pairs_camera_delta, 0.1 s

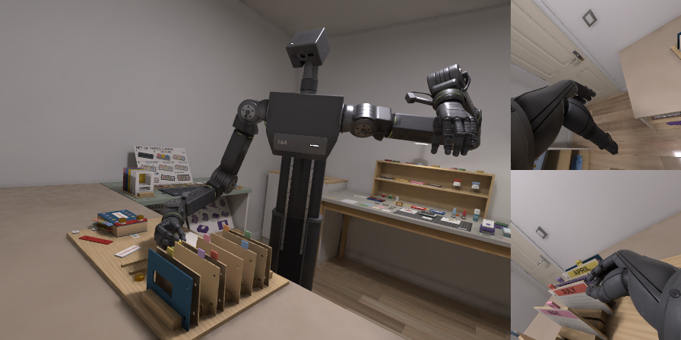R -203 186 703, 72 32 -62, -66 2 -76, 8, tips 12 29 105, 20 49 106, 5 50 105, -8 34 55, -18 33 50. L 429 -45 608, -10 99 12, 29 -8 95, 81, tips 13 10 103, 18 -89 104, 3 -90 105, -11 -90 102, -24 -88 86. Base. Camera 400, 10 -99 -12

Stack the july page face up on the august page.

R: position x=+8 y=+6 z=-12 grip=-1 thumb thumb_x=+0 thumb_y=+0 thumb_z=-1 middle middle_x=+0 middle_y=+0 middle_z=+0 little little_x=+0 little_y=+0 little_z=+0 | L: position x=+0 y=+0 z=+0 | base forward=+0 left=+0 turn_left=+0.0
